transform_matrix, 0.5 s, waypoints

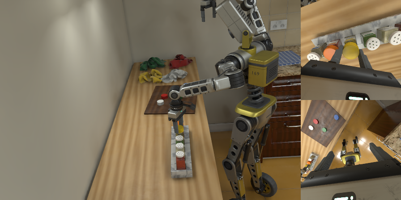R 391 -104 519, 0 0 -100, 0 -100 0, 110. L 68 616 129, -1 0 -100, -25 97 0, 46. Base. Camera -858 1551 974, 69 -57 -45, -68 -72 -13
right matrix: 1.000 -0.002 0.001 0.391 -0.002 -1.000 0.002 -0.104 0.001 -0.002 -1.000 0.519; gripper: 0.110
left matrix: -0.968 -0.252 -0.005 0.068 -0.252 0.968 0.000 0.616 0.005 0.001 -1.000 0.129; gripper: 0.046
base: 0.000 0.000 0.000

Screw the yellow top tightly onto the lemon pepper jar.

left matrix: -0.968 -0.252 -0.006 0.068 -0.252 0.968 0.000 0.616 0.006 0.001 -1.000 0.117; gripper: 0.036
